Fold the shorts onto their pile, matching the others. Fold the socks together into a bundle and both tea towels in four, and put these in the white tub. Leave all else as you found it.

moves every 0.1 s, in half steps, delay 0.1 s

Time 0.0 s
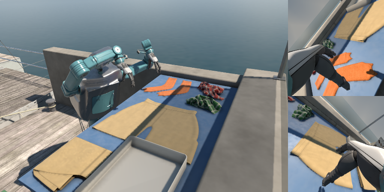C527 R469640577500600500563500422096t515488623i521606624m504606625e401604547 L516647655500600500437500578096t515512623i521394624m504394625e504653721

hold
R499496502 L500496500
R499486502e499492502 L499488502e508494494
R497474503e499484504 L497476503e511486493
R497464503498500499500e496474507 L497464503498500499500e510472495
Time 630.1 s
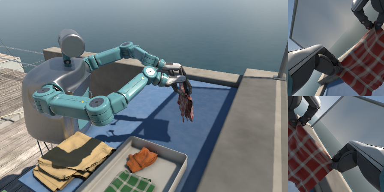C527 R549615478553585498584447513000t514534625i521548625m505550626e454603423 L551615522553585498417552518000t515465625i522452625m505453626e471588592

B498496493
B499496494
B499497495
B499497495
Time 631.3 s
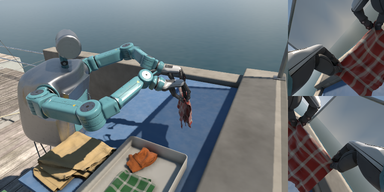C527 R545615467553585496585447509000t514534625i521548625m505550626e448603416 L549615511553585496417552522000t515465625i522452625m505453626e472588585

B499499498
B498496492
B495488480
B492479464
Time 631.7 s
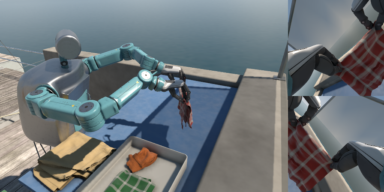C527 R545615465553585495585447508000t514534625i521548625m505550626e447603415 L549615508552585495418552523000t515465625i522452625m505453626e472588583

B488472450
B485466440
B483462434
B482461431
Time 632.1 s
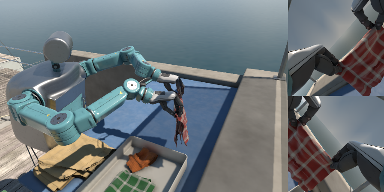C527 R525615424552585486585447494000t514534625i521548625m505550626e416603387 L537615466551585486423552536000t515465625i522452625m505453626e474588547

B483463433
B485466439
B487471448
B490477460
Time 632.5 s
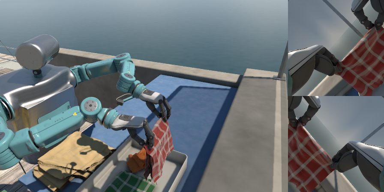C527 R494615380548585477582447477000t514534625i521547625m505550626e381603367 L513615419547585477431552551000t515465625i522452625m505453626e468588513

B494486474
B498495489
hold
hold
